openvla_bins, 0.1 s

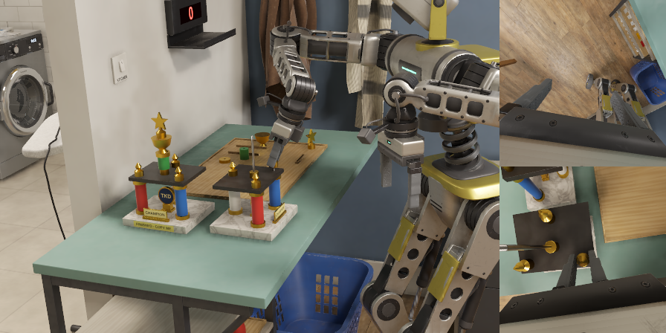R 62 -17 1922, -31 85 43, 31 -34 89, 23. L 302 49 1490, 5 94 34, -26 -31 91, 110. Base. Camera 793, -5 -94 -34

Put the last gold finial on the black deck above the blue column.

128 130 129 128 128 128 0 128 128 128 128 128 128 255 128 128 128
